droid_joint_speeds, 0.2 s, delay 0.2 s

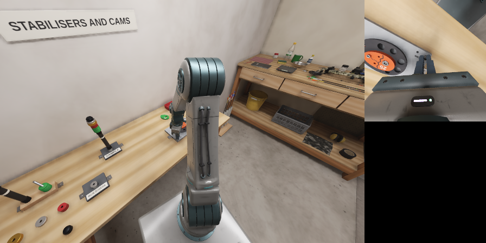R joints 27 21 10 122 -5 38 -61, 451 -126 38, -1 1 -100, -74 67 1, 7. Torso joints 447. Base. Camera -5 108 644, 63 -37 -68, -51 -86 0

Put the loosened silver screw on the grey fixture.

[-0.01, 0.05, -0.01, 0.02, -0.02, -0.07, 0.01, 1.00, 0.000, 0.000, 0.000, 0.00]
